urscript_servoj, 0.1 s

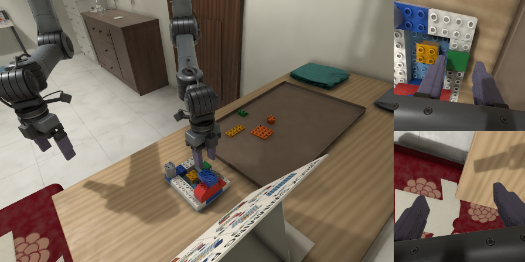R joints 9 -2 -6 87 -8 -97 45, 483 -180 139, 0 0 -100, 50 87 -1, 94. L joints 16 -2 0 66 15 -81 20, 514 248 57, 0 0 -100, -56 83 0, 41. Torso joints 582. Base. Camera 1018 210 560, -79 3 -61, 10 99 -7
servoj([0.1639, -0.0333, -0.1120, 1.5245, -0.1410, -1.6973, 0.7798]) # right
rq_move(0) # right
servoj([0.2762, -0.0389, 0.0048, 1.1551, 0.2643, -1.4223, 0.3424]) # left
rq_move(144) # left
set_torso([0.582])
set_base([0.000, 0.000, 0.0000])

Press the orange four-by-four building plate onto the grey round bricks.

servoj([0.1621, -0.0336, -0.1135, 1.5253, -0.1407, -1.6966, 0.7810]) # right
servoj([0.2238, -0.0160, 0.0413, 1.2454, 0.2557, -1.4700, 0.3158]) # left
rq_move(49) # left
